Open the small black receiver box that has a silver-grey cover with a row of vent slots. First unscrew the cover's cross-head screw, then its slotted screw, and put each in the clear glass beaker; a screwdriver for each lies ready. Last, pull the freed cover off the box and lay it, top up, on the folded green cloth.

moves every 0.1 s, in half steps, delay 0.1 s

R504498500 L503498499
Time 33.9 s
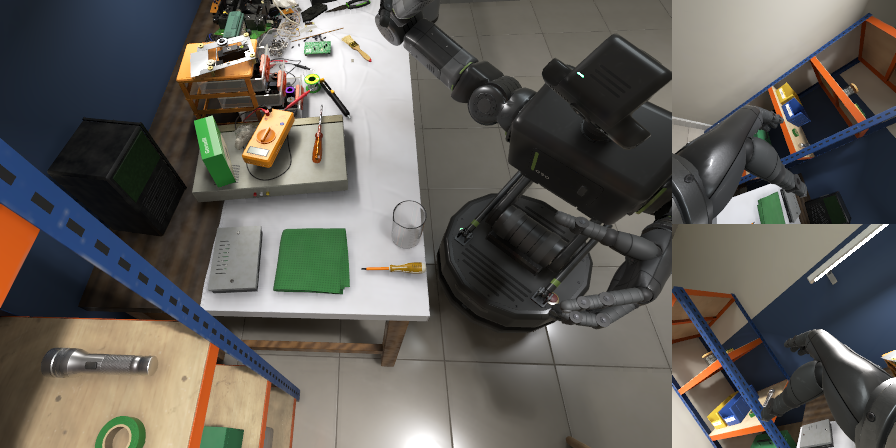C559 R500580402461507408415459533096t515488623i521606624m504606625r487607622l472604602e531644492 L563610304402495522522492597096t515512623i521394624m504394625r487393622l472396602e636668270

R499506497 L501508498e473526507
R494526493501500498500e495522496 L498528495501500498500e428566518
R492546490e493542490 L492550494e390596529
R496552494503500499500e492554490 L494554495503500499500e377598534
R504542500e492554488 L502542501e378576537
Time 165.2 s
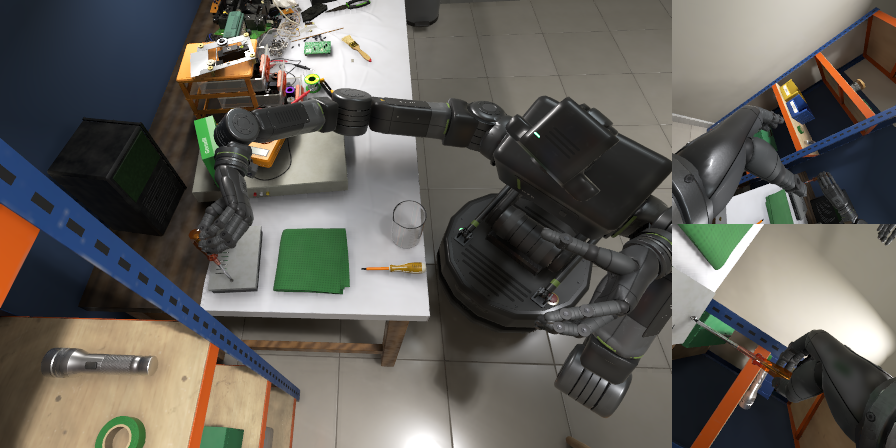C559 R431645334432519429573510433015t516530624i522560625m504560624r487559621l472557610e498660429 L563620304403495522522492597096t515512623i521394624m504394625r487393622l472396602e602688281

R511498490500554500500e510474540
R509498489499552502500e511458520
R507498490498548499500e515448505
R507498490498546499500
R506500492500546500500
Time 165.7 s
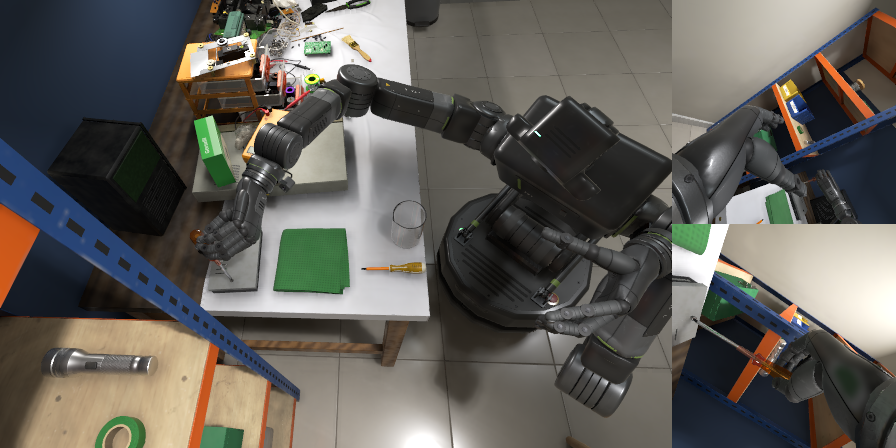C559 R432645333409519464539510408015t516530624i522559625m504560624r487559621l472557610e501653438 L563620304403495522522492597096t515512623i521394624m504394625r487393622l472396602e602688281

R504498491500548500500
R502498490498552499500
R501498489498558499500
R499498488498560499500
R501496489500556500500
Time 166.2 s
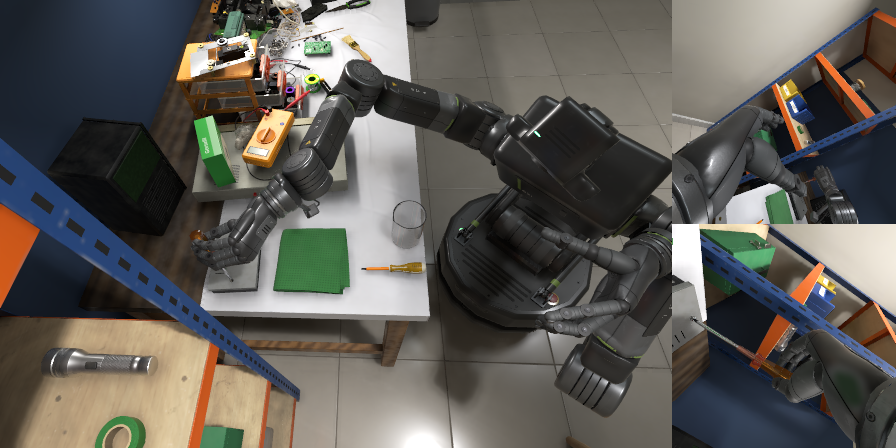C559 R432645332402519505497510401015t516530624i522559625m504560624r487559621l472557610e503644429 L563620304403495522522492597096t515512623i521394624m504394625r487393622l472396602e602688281

R502496495499536502500
R503498499
R501502503
R503504503500494500500
R504506506501472498500e486520540
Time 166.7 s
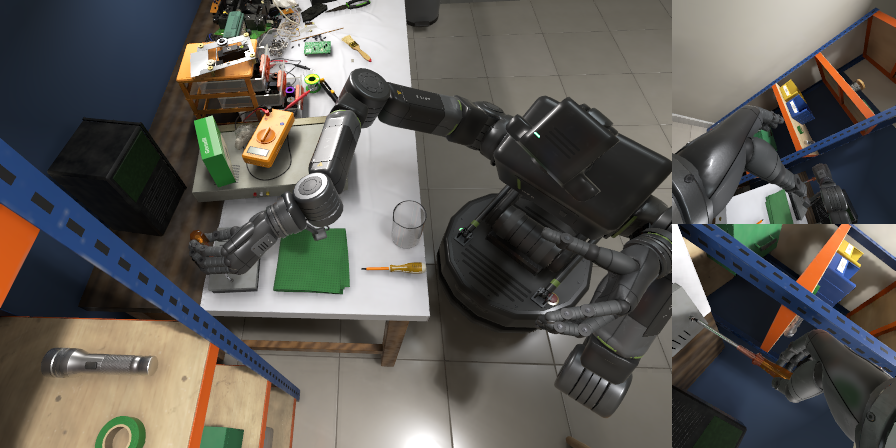C559 R432645331405518525476509403015t516530624i522559625m504560624r487559621l472557610e505641417 L563620304403495522522492597096t515512623i521394624m504394625r487393622l472396602e602688281

R502506510501452498500
R500506515501442498500
R500506513501442498500
R501506512501446498500
R499506511501450498500e494526541
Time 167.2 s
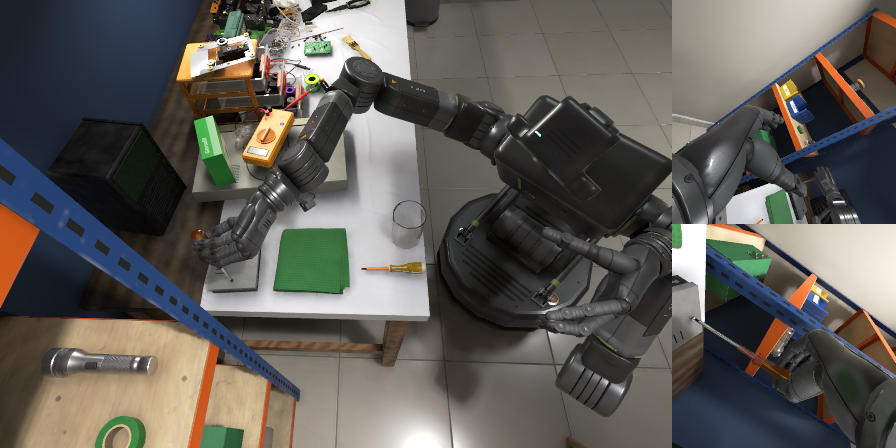C559 R432645332403518486516510402015t516530624i522560625m504560624r487558621l472557610e503645432 L563620304403495522522492597096t515512623i521394624m504394625r487393622l472396602e602688281

R498506510501454498500
R496506509498458499500
R497506507500458500500e480562500
R495506511501454498500t504543478r501493497e479570484 Le503504497
R495506511503444499500
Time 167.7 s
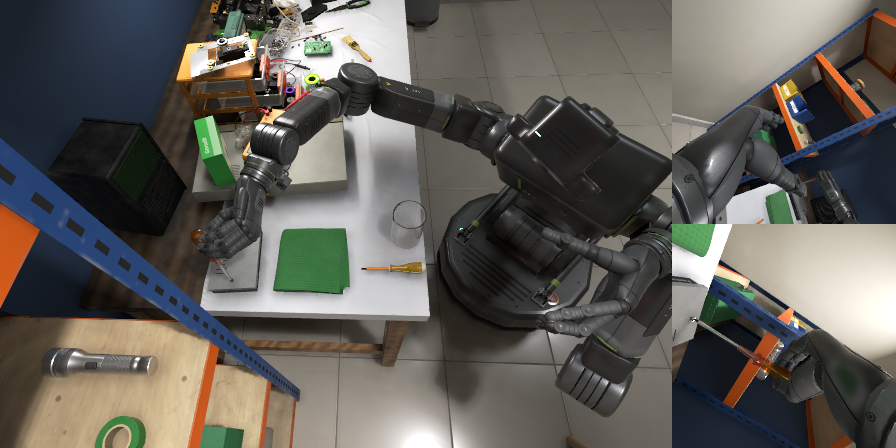C559 R432645333414518452550510414015t515530624i522560625m504560624r487559621l472557610e501653439 L563621304403495522522492597096t515512623i521394624m504394625r487393622l472396602e602688281

R495504511500442500500
R496506509500444500500
R495504506500452500500
R498504504500468500500
hold
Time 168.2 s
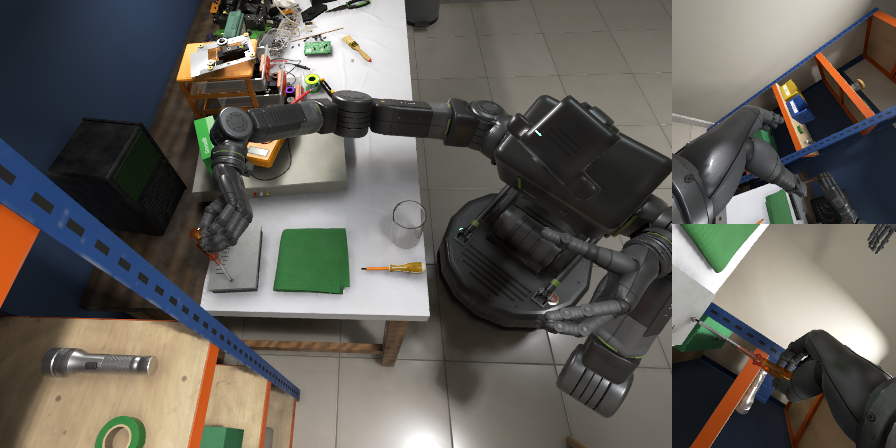C559 R432645334442518421581509443015t515530624i521560625m504560624r487558621l472557610e498660426 L563620304403495522522492597096t515512623i521394624m504394625r487393622l472396602e603688281

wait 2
R502504501
R502500501
R502498501500504500500
R503496497502518501500
R506496496502534501500
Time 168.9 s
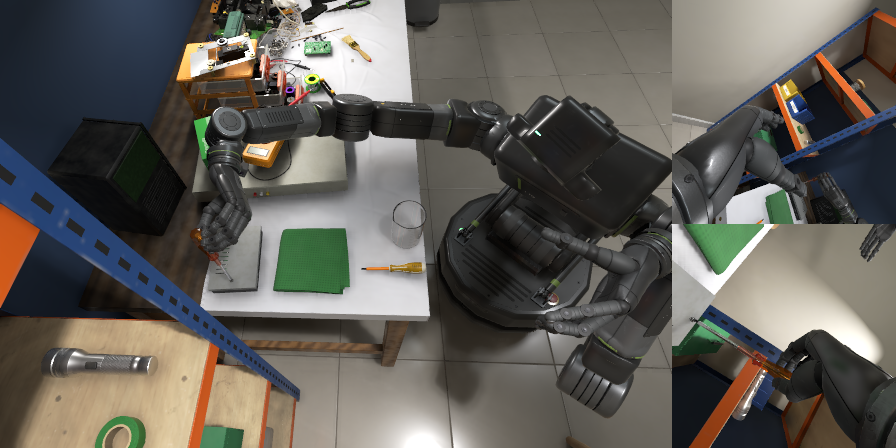C559 R432645334444518419583509444015t515530624i522559625m504560624r487558621l472557610e499659423 L563620304403495522522492597096t515512623i521394624m504394625r487393622l472396602e603688281

R509498495500546500500
R510498493500554500500
R511498490500556500500
R511498490499552502500
R509498491499546502500
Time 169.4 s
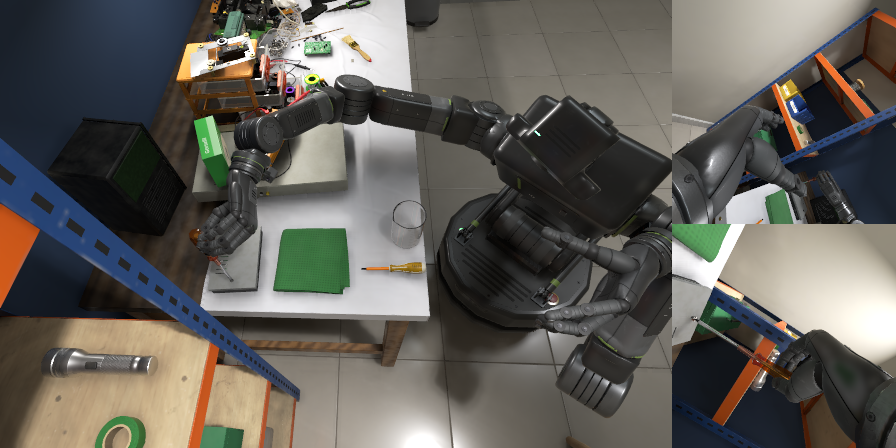C559 R432645333418520446556510418015t516530624i522559625m504560624r487558621l472557610e500656437 L563620304403495522522492597096t515512623i521394624m504394625r487393622l472396602e603688281

R506498492500542500500e515450487
R507498490500544500500e512462475
R504498491498546499500e504480462
R502498490498552499500e501488445
R501498489498556499500
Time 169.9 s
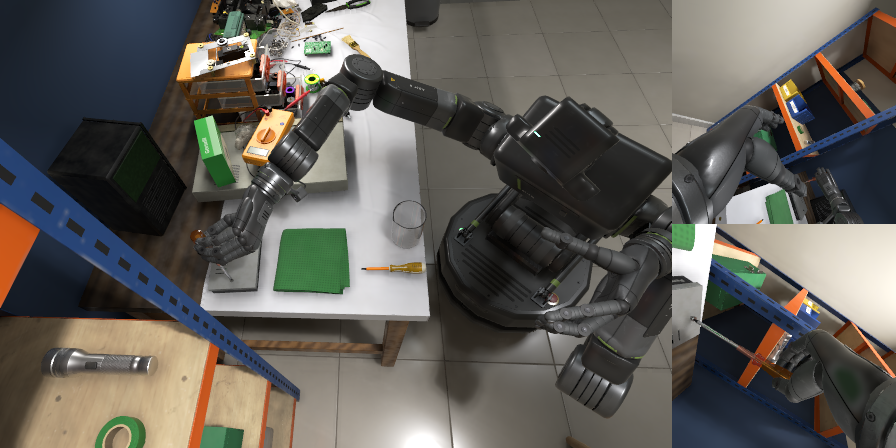C559 R432645332404519481522510403015t515530624i522559625m504560624r487558621l472557610e503645435 L563620304403495522522492597096t515512623i521394624m504394625r487393622l472396602e603688281

R501498487499560502500
R501496489499558502500
R501496494499538502500
R503496499500518500500
R503500503
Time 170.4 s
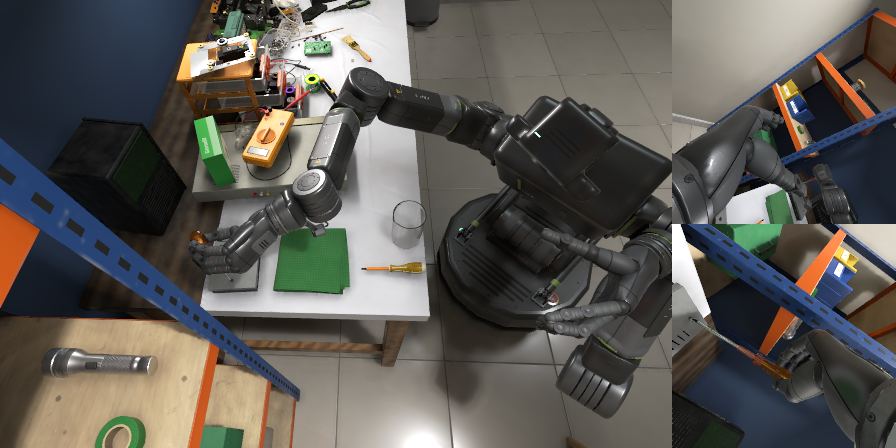C559 R432645331404518523478510403015t516530624i522559625m504560624r487559621l472557610e505641418 L563621303402495522522492597096t515512623i521394624m504394625r487393622l472396602e603688281

R503504503500496500500
R502506505500476500500
R502506510501456498500
R502506514501444498500
R500506513501440498500
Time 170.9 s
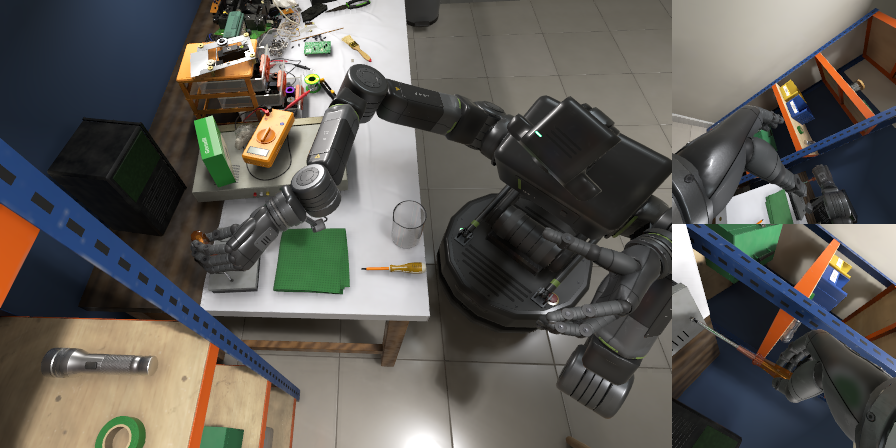C559 R432645332402518512490510401015t515530624i522559625m504560624r487559621l472557610e504642424 L563620304403495522522492597096t515512623i521394624m504394625r487393622l472396602e603688281

R501506512501444498500i498470484e492528560
R499506511499450497500
R499506508498454499500
R496504509500454500500e484552515
R498504510500454500500e479572497
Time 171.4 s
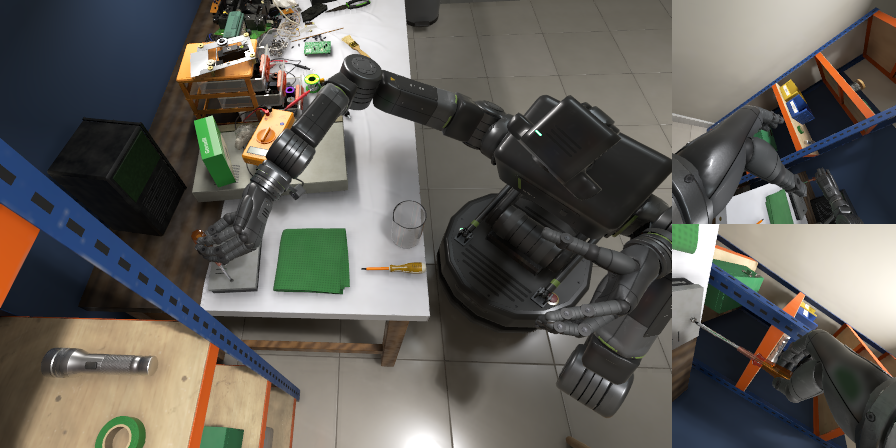C559 R432646333407519469533510406014t515531624i520560625m504560625r487559621l472557610e503647438 L563620304403495522522492597096t515512623i521394624m504394625r487393622l472396602e603688281

R498504510500452500500e478574486 Le503504499
R498504510500446500500
R495504511500442500500
R496504509500442500500
R498502505500448500500
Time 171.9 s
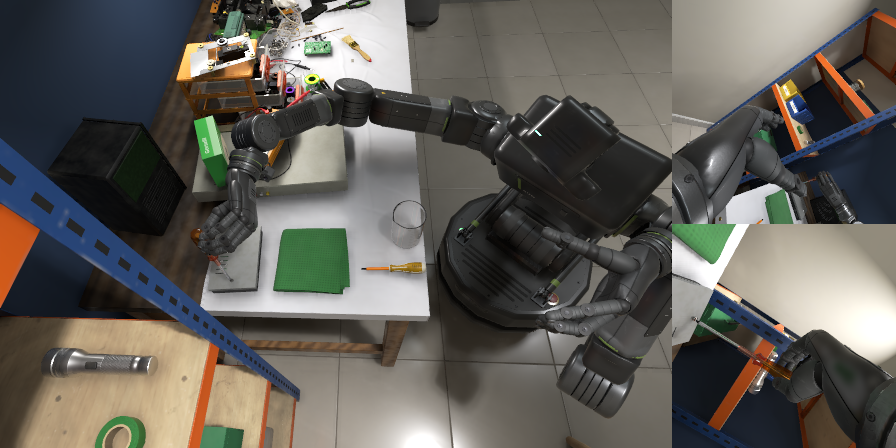C559 R432645334426519435567510426014t515531624i520560626m503560625r487559621l472557610e498660434 L563620304403495522522492597096t515512623i521394624m504394625r487393622l472396602e603688281

R501504503500466500500
hold
hold
Rt504541479m501490495
hold
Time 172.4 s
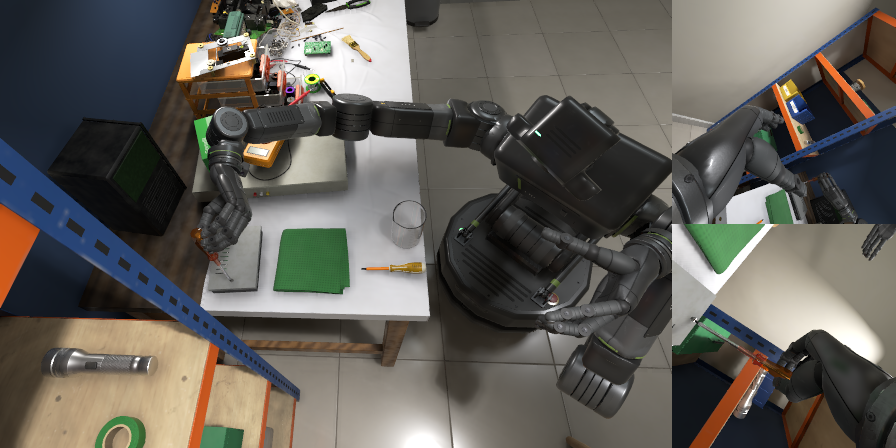C559 R431646334443518420582509444014t515531624i520560626m503560625r487559621l472557610e498659423 L563620304403495522522492597096t515512623i521394624m504394625r487393622l472396602e603688281

R505502498
R504498500
R503496497500506500500
R506496496500524500500
R510498493500538500500
R511498494500548500500e503502561
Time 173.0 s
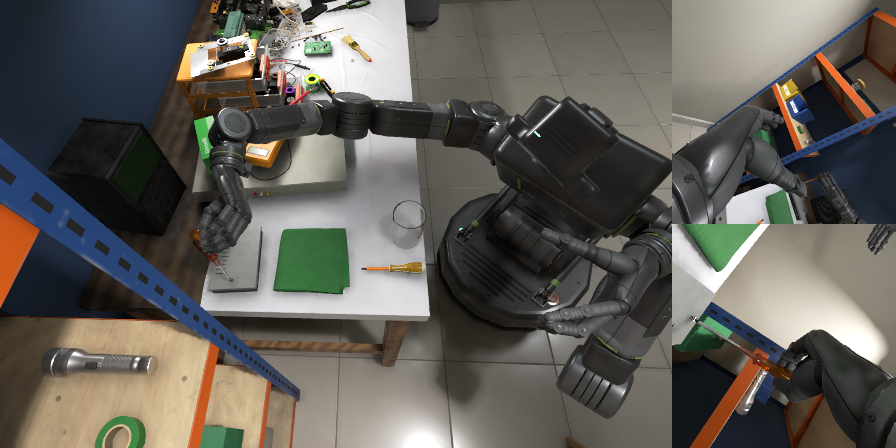C559 R431645334438519424578510438014t515531624i520560625m504560625r487559621l472557610e498660427 L563621304403495522522492597096t515512623i521394624m504394625r487393622l472396602e603688281

R510498492500554500500e505484542
R511498490500554500500
R509498489500548500500
R509498491500546500500
R506498492498544499500
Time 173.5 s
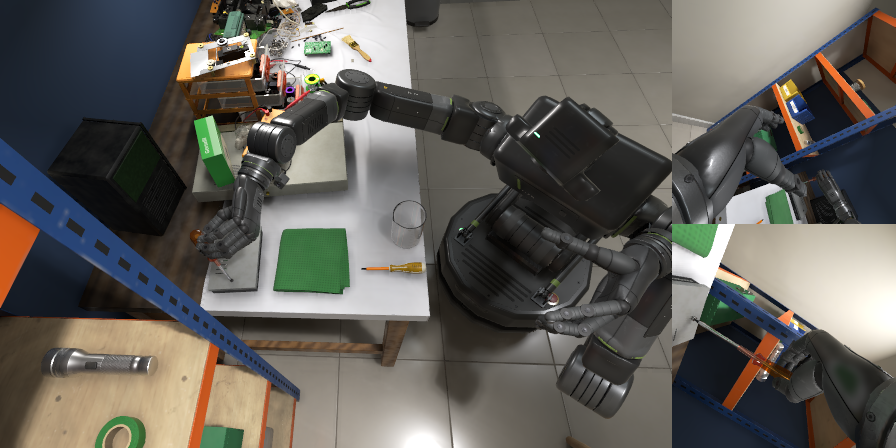C559 R432645333412519457545510411014t515530624i520560625m504560624r487559621l472557610e500654438 L563620304403495522522492597096t515512623i521394624m504394625r487393622l472396602e603688281

R506498492498546499500
R502498490500550500500
R501498487500556500500
R501498489497560501500e505484417
R501496489497562501500e511484404
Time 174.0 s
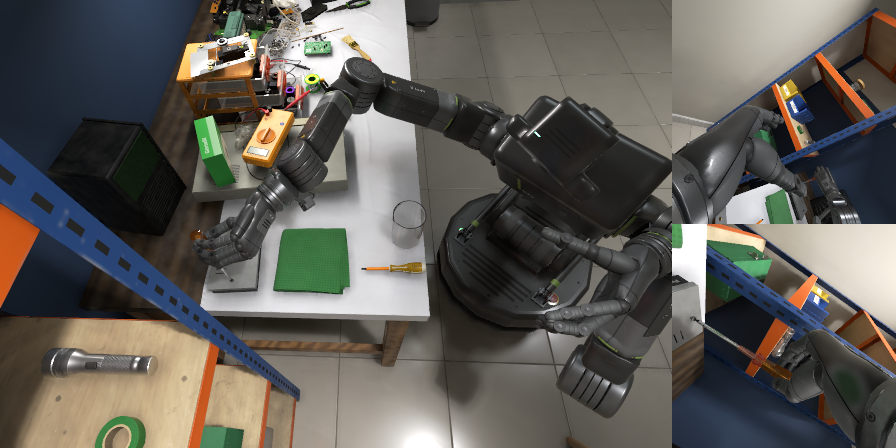C559 R432645332402519495507510401014t515530624i520560625m504560624r487559621l472557610e503644430 L563620304403495522522492597096t515512623i521394624m504394625r487393622l472396602e603688281

R501496494500546500500e511492424
R502496496500522500500
R501500503
R503504503
R503506503500484500500
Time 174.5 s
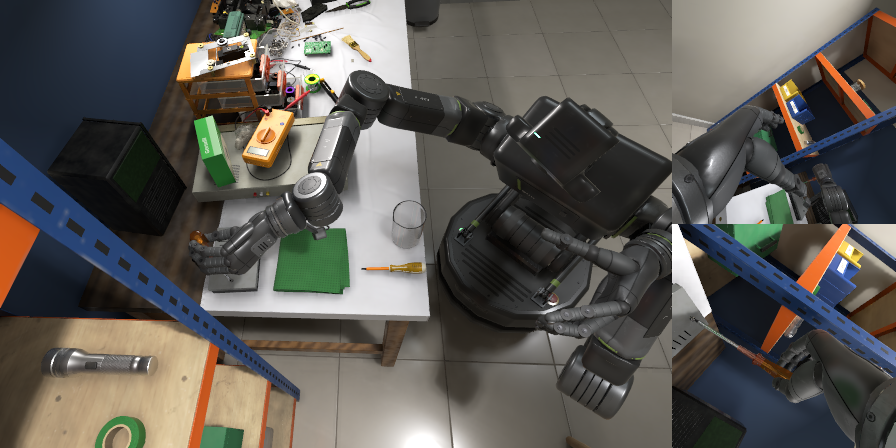C559 R432645331405518525477510403014t515530624i520560625m504560624r487559621l472557610e505642417 L563620304403495522522492597096t515512623i521394624m504394625r487393622l472396602e603687281

R504506506500462500500
R501506512501446498500
R501506516501440498500
R500506513501444498500
R499506511501448498500e496524548
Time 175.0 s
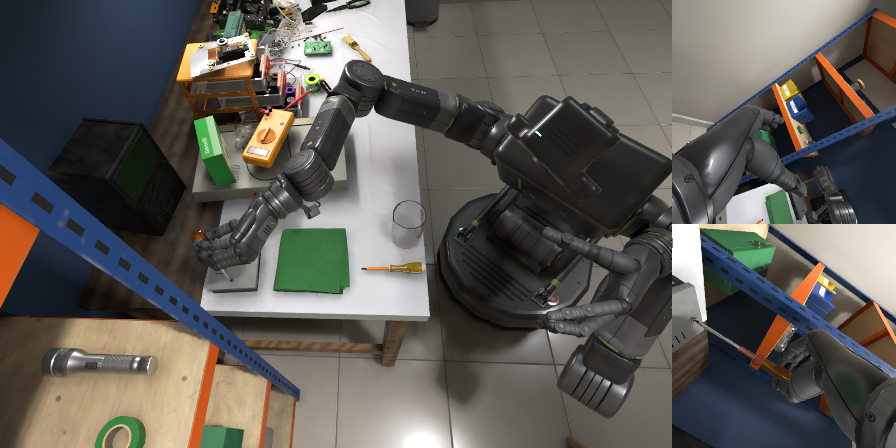C559 R432646332402518495507510401014t515530624i520560625m504560624r487559621l472557610e503644431 L563620304403495522522492597096t515512623i521394624m504394625r487393622l472396602e603688281

R499506508501452498500
R498504510498456499500
R498504510498458499500
R496504509500456500500e478572490
R496504509503448499500e480570471
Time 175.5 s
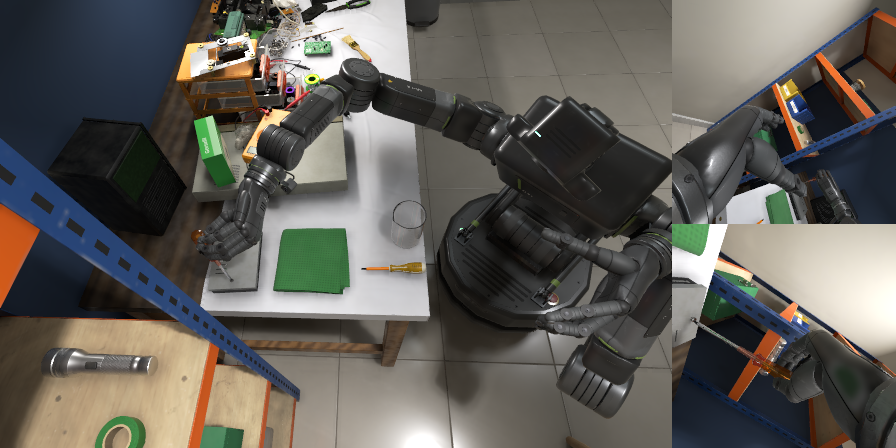C559 R432646333411518459543509410014t514531624i520560625m504560625r487559621l472557610e501651439 L563620304403495522522492597096t515512623i521394624m504394625r487393622l472396602e603688281

R495504511501442498500
R498504510500440500500
R497504507497444501500
R498504504497458501500
R502504501500478500500
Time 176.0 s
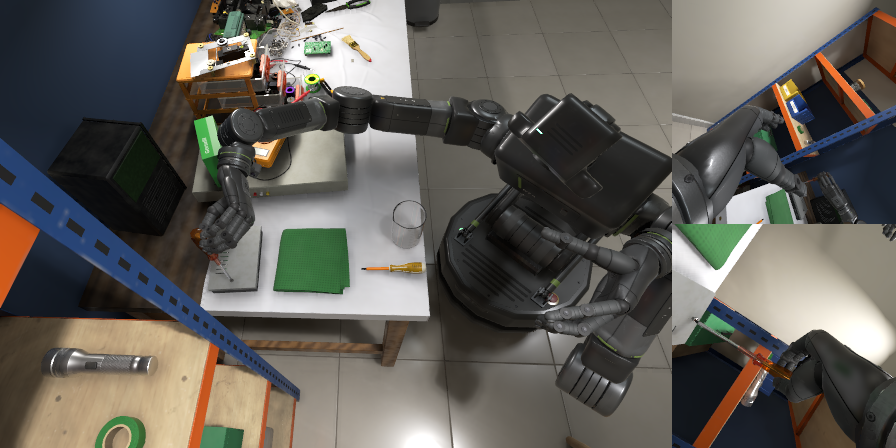C559 R431646334436519425577510437014t515531624i520560625m504560625r487559621l472557610e498660428 L563620304403495522522492597096t515512623i521394624m504394625r487393622l472396602e603688282

hold
hold
R504504502
hold
hold
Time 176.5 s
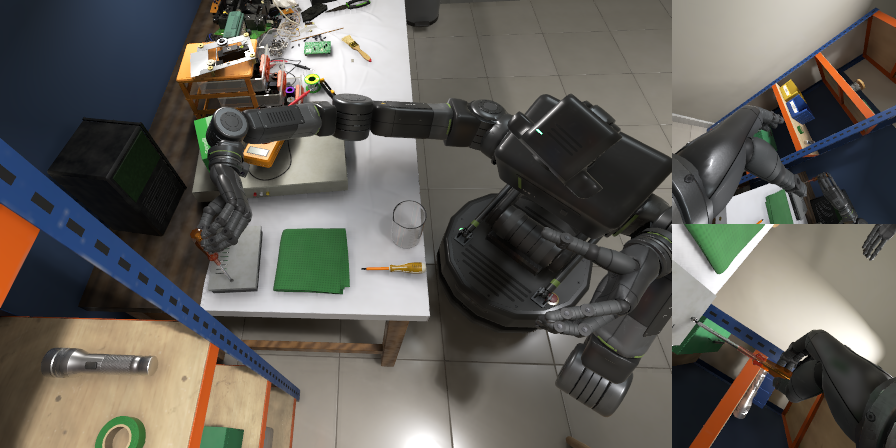C559 R432646334443518420582510444014t515531624i520560625m504560625r487559621l472557610e498659423 L563620304403495522522492597096t515512623i521394624m504394625r487393622l472396602e603688282

R503498499
R504488502
R506468505502498501500
R511450514507498503500
R526446538527500508500
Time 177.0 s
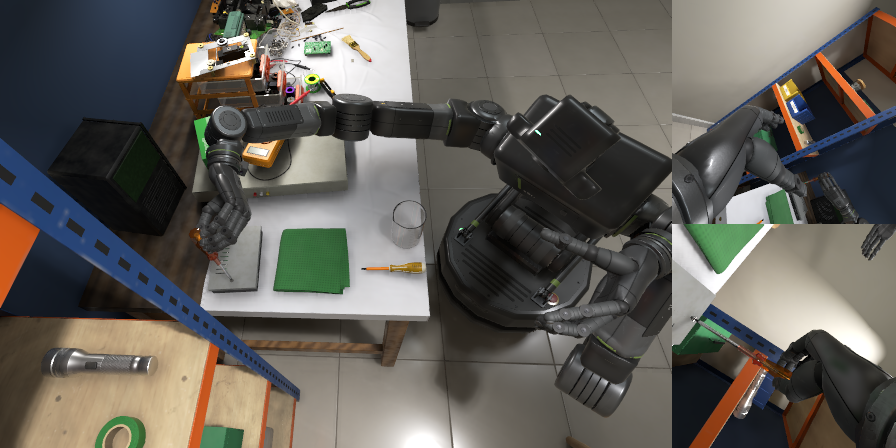C559 R431644334443519420582510444014t515530624i520560625m504560624r487559621l472557610e499658422 L563621304403495522522492597096t515512623i521394624m504394625r487393622l472396602e603688281

R540464562548502511500
R552486570558504507500
R560508560563504502500
R572520550564502494500
R578524551563502491500
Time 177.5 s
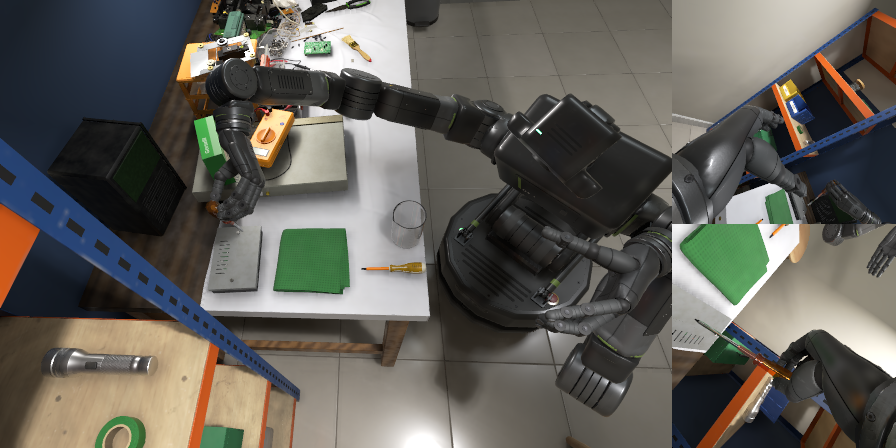C559 R440639347441544432581534451014t515530624i520560625m504560624r487559621l472557610e503645427 L563620304403495522522492597096t515512623i521394624m504394625r487393622l472396602e603688282

R583524560559500487500
R582526570556500484500
R575528580550498481500
R567532585546496481500
R557538592543494482500e505500537
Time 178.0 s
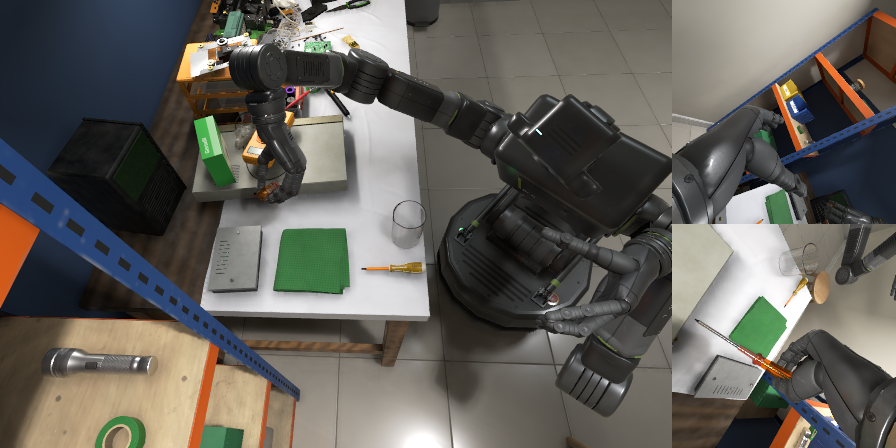C559 R459647364447576462585544471014t515530624i520560625m504560624r487559621l472557610e506638433 L563620304403495522522492597096t515512623i521394624m504394625r487393622l472396602e603688282

R546542596541494483500e512496547
R537546598539494482500e516488547
R530546599538494484500e524476548
R523546598538494484500e534462542
R521542599535496485500e540454533
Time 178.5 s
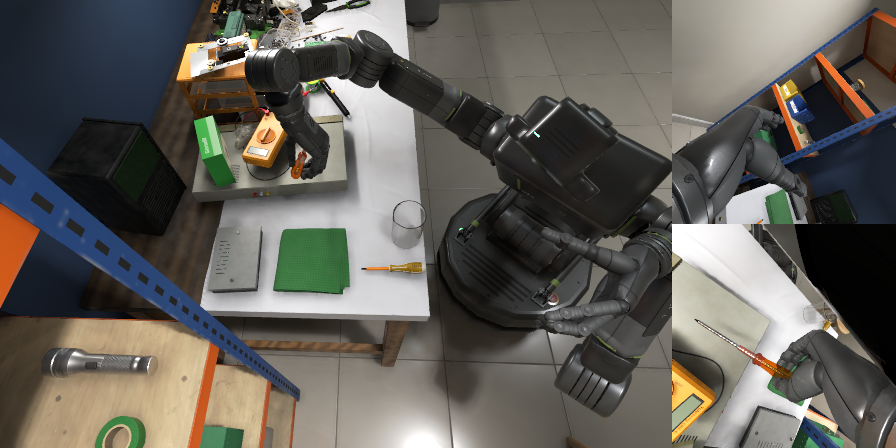C559 R470658389460591490591539490014t515530624i520560625m504560624r487559621l472557610e509636446 L563620304403495522522492597096t515512623i521394624m504394625r487393622l472396602e602688281

R520538601533498484500e544450524
R518536600532498482500e542452515
R515540579526498477500e528462495
R511546553518500475500e507480479
R504550526509500476500e490500474
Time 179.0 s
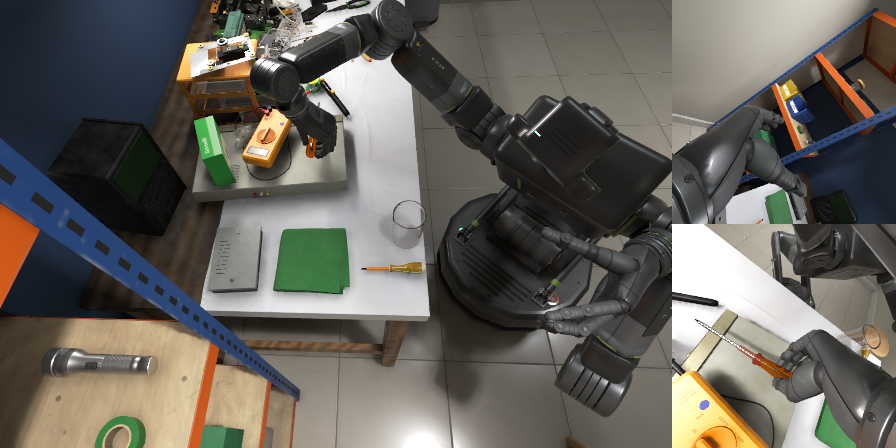C559 R475669413474595514596526502014t515530624i520560625m504560624r487559621l472557610e520625453 L563620304403495522522492597096t515512623i521394624m504394625r487393622l472396602e602688281

R500544509504500482500e481512478
R501530503501500489500e484512486
R502516501
hold
R503500499
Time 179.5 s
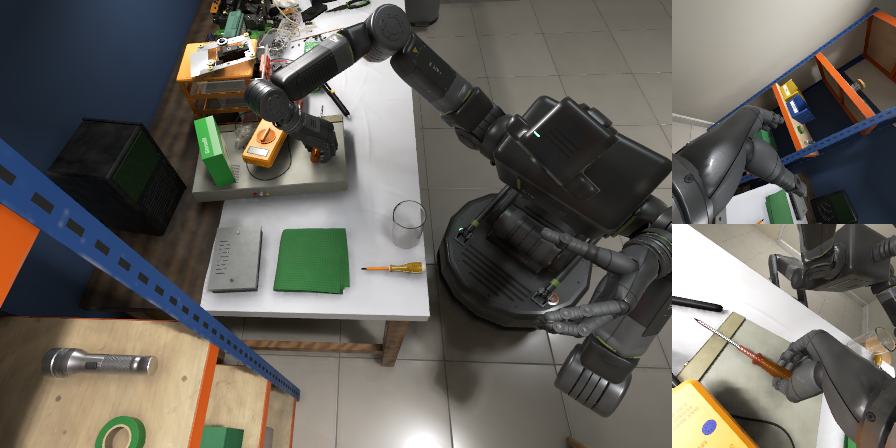C559 R476678417487598517599513502014t515530624i520560625m504560624r487559621l472557610e518626450 L563620304403495522522492597096t515512623i521394624m504394625r487393622l472396602e602688281

hold
hold
Rt501525491i500482493m500495498r501496499
Rt500502500i500498500m500499500r500499500
Rt500499500i499501500m500501500r500501500l500501500
Rt500500499i499502500m500502500r500502500l500502500
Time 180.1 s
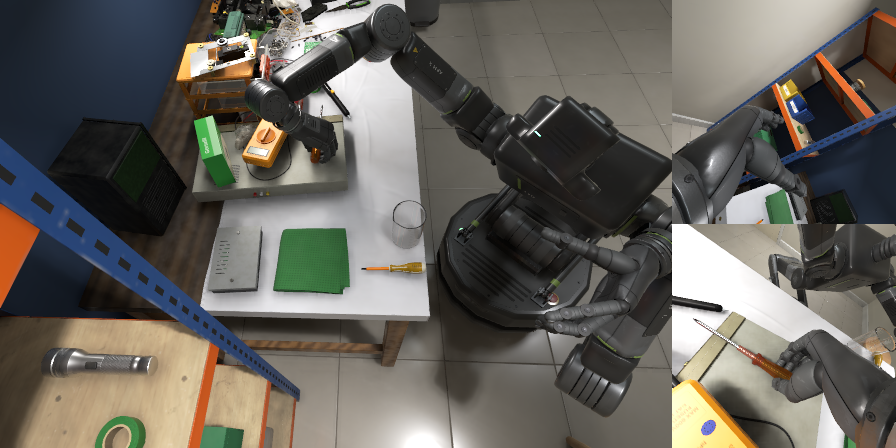C559 R476678417487598517599513502016t515529625i521560625m504560624r488559621l472557610e518626450 L563620304403495522522492597096t515512623i521394624m504394625r487393622l472396602e602688281

Rt500500499i500503500m500503500r500503500l500503500
Rt500499500i500503500m500504501r500504500l500503500
Rt500494500i500509500m500511501r500508500l501509500
Rt500493500i500512500m500515502r500510501l501510500
Rt500496500i501511500m500516502r500513501l501509500
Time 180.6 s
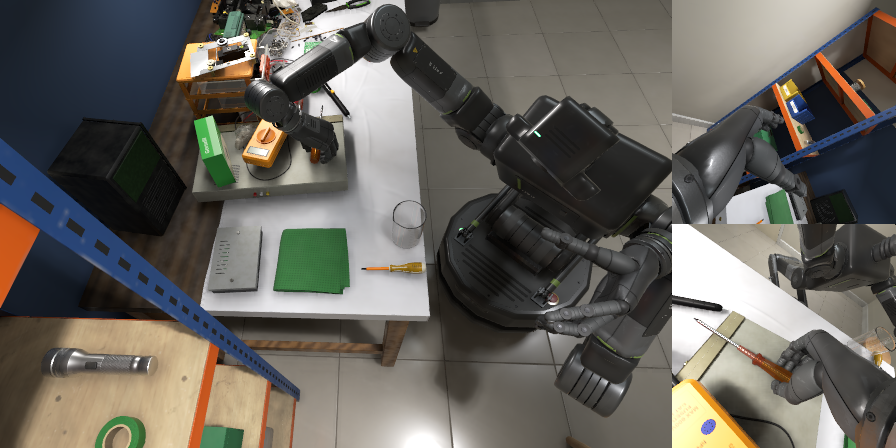C559 R476679417487598517599513502024t515525625i520564625m504563623r488563620l472563610e518626450 L563620304403495522522492597096t515512623i521394624m504394625r487393622l472396602e602688281

Rt499500500i501508500m500513502r500512501l500507500
Rt500501500i500501500m500511502r500510501
Rt500501500i500497500m500509502r500507501
Ri500496500
R504502502m500507503
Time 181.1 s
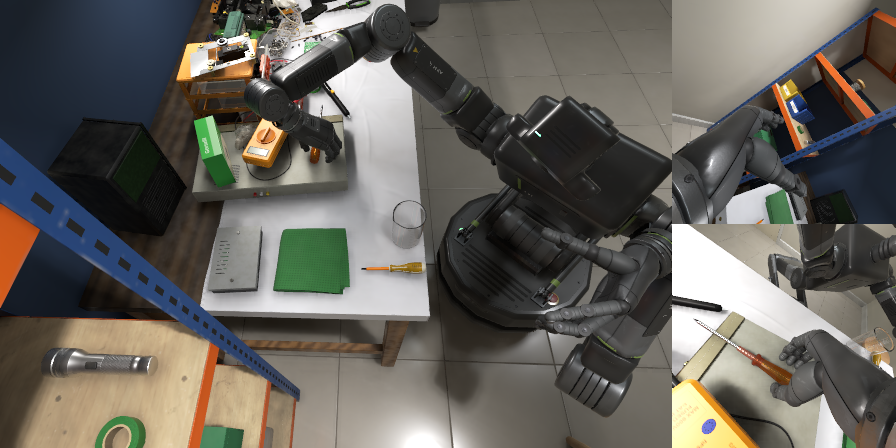C559 R476678416487598517599513502038t515522624i521574625m504574624r488575621l473574610e518626450 L563620304403495522522492597096t515512623i521394624m504394625r487393622l472396602e602688281

Rr499503501
Rm500506503r499502501
R502502501r499500501
R502502501m500506503r500499501
R504494502503500503500m499505503
R504478502501500512500r500498501
R506460501502500519500r500497500
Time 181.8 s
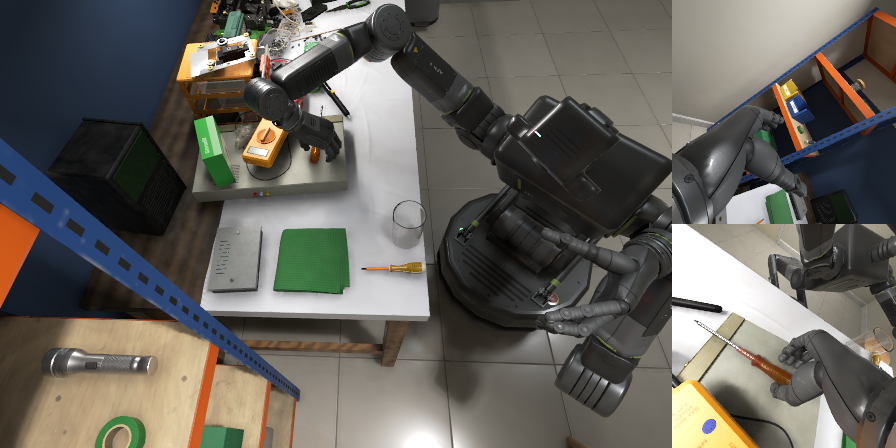C559 R476677417486598517599514502037t515522624i521572625m504576626r487575622l473574610e518626450 L563621304403495522522492597096t515512623i521394624m504394625r487393622l472396602e602688281

R507448499501500522500m500498499r500497499
R507456499501500518500m501493498
R504476500m501493498
R502492501501500503500
hold
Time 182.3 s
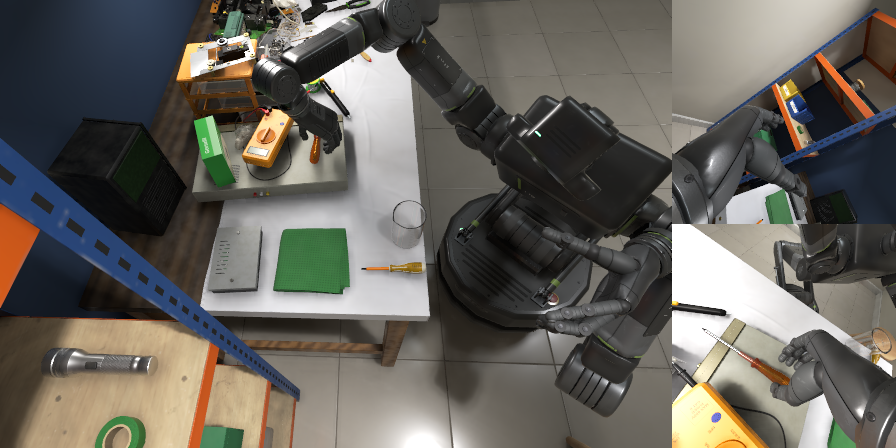C559 R476669417474595518596526502035t515522624i521572625m504572626r487572622l473574610e522622452 L563620304403495522522492597096t515512623i521394624m504394625r487393622l472396602e602688281

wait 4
R503496499
hold
hold
R504498500
hold
hold
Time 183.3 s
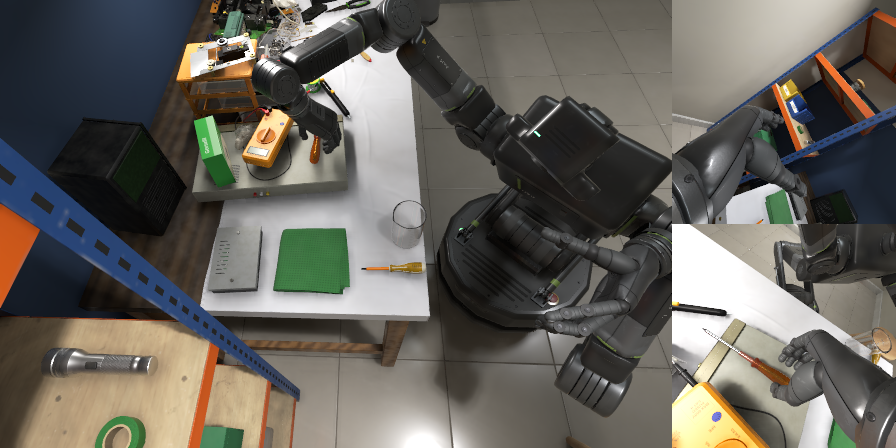C559 R476669417474595518596526502035t515522624i521572625m504572625r487572622l473574610e523622452 L563620304403495522522492597096t515512623i521394624m504394625r487393622l472396602e602688281

R504488502499500502500 L505490502
R505474502e491494509 L508474506499500502500e502490514
R507456503e492478512 L510456507e505482528
R508444506497500501500e493458510 L512442508497500503500e509476539
R507442503499500502500e497452501 L509442504e508474541
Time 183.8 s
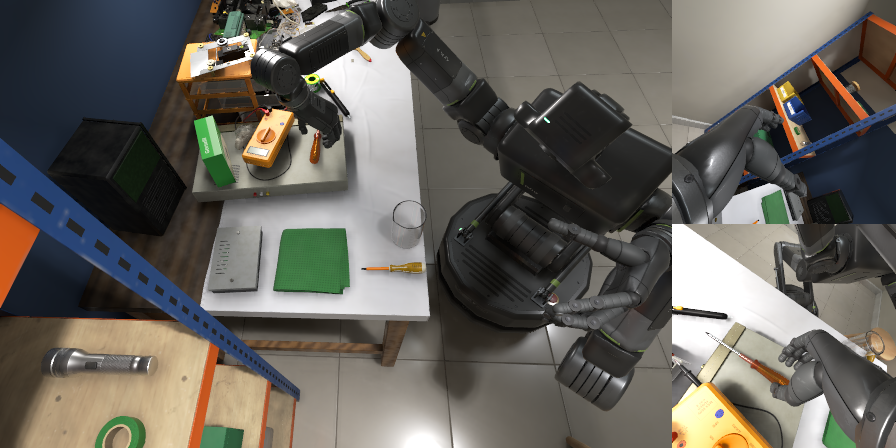C559 R476663417473595517596527502035t515522624i521572625m504572625r487572622l473574610e522620454 L564614305403494522522493597096t515512623i521394624m504394625r487393622l472396602e602684284

R503440499499500502500e498450495 L503440499e506468540
R501446498e499452493 L501446498e512470536
R501448498e499452493 L501448498e515472535
R503450499e501452494 L503452499e517474534
R502450501e501452492 L503452499e517474534
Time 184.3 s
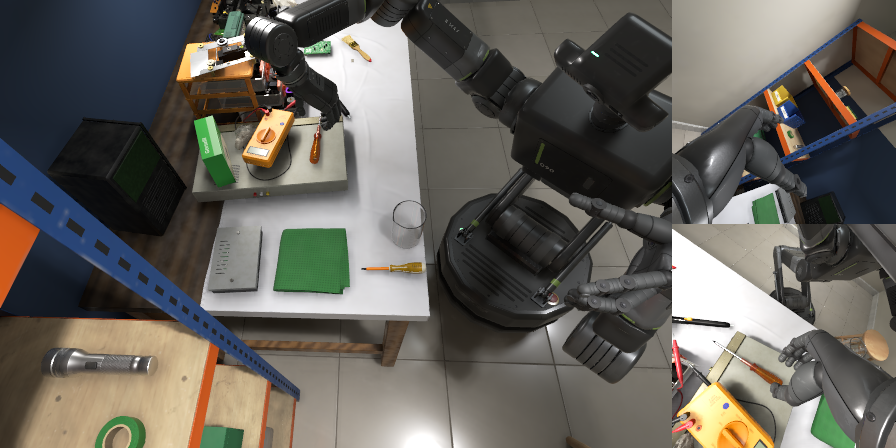C559 R477649417472595517596528502035t515522624i521572625m504572625r487572622l473574610e523607455 L565600305403494522522494597096t515512623i521394624m504394625r487393622l472396602e605675293

R502452501e501454492 L503454499e517474534
R503454499e502454490 L501454498e517472534
R503454499e502454490 L501456498e517474534
R503454499500500500500e504454486 L501456498e516472533
R501454498e505454485 L502456496e513468534
